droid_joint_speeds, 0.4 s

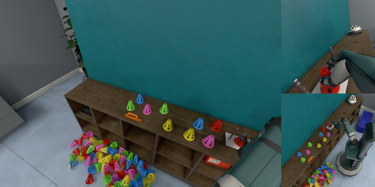R joints 51 56 107 -47 69, 495 -486 83, 82 -13 -55, -16 -99 0, 30, tips 15 22 125, 21 66 125, 4 70 125. Torso joints 515. Base. Camera 25 177 834, 76 4 -65, 5 -100 0

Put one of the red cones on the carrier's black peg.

[0.00, 0.00, 0.00, 0.01, 0.00, 0.58, 0.000, -0.017, 0.001, 0.000, 0.017, 0.000, 0.000, 0.017, 0.002, 0.000, 0.000, 0.000, 0.000]
